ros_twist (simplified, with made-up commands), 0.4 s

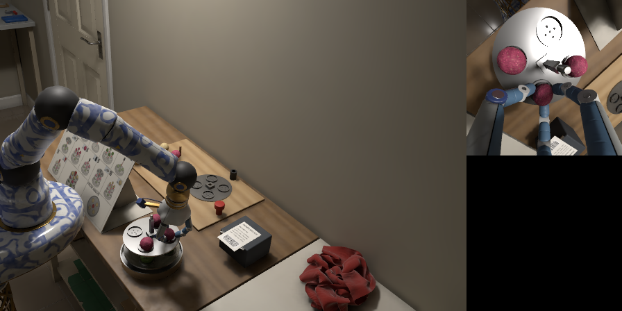R 352 -302 974, 4 27 -96, 94 33 13, 31, tips 0 -25 146, 20 11 146, -20 12 146. Base. Camera -189 -1107 1861, 58 62 -53, 76 -64 9

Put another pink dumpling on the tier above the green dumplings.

twist: {linear: {x: 0.000, y: 0.000, z: 0.001}, angular: {x: 0.00, y: 0.00, z: 0.00}}
gripper: {position: 0.039}
thumb: {thumb_x: 0.000, thumb_y: -0.015, thumb_z: 0.002}
index: {index_x: 0.015, index_y: 0.008, index_z: 0.002}
middle: {middle_x: -0.014, middle_y: 0.008, middle_z: 0.002}
cmd_vel: {linear: {x: 0.000, y: 0.000}, angular: {z: 0.000}}
